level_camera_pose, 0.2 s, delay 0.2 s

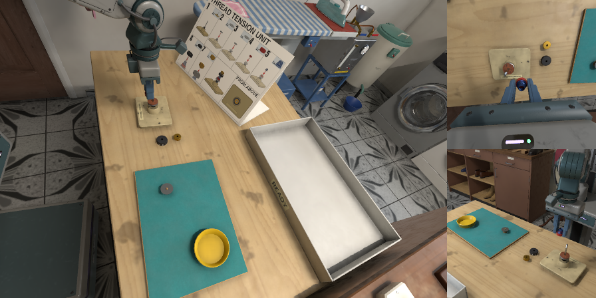R -118 460 491, 1 100 0, 36 0 -93, 24. Camera 598, 19 81 56, 97 -23 0
R471615373501600500536500407024

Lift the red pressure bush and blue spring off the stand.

R471626352501600500536500407019
